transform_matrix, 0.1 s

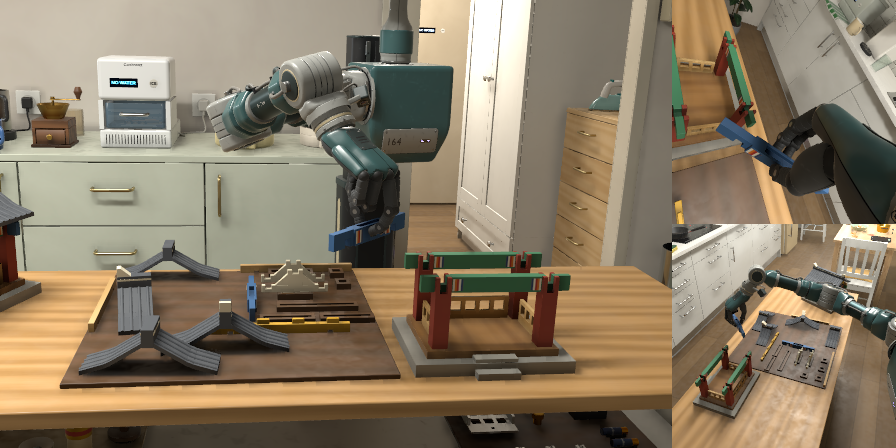R 680 -308 215, -1 -1 -100, 84 54 -1, 11, tips 15 33 124, 23 59 125, 6 59 125, -10 43 56, -22 42 51. Base. Camera 1632 -698 480, -91 32 -25, 33 94 3
matrix: -0.543 0.840 -0.010 0.680 0.840 0.543 -0.008 -0.308 -0.002 -0.013 -1.000 0.215; gripper: 0.011; thumb: 0.015 0.033 0.124; index: 0.023 0.059 0.125; middle: 0.006 0.059 0.125; ring: -0.010 0.043 0.056; little: -0.022 0.042 0.051
base: 0.000 0.000 0.000

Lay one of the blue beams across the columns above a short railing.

matrix: -0.640 0.768 -0.001 0.678 0.768 0.640 -0.012 -0.280 -0.009 -0.008 -1.000 0.210; gripper: 0.000; thumb: 0.017 0.047 0.120; index: 0.023 0.052 0.123; middle: 0.006 0.052 0.122; ring: -0.011 0.043 0.055
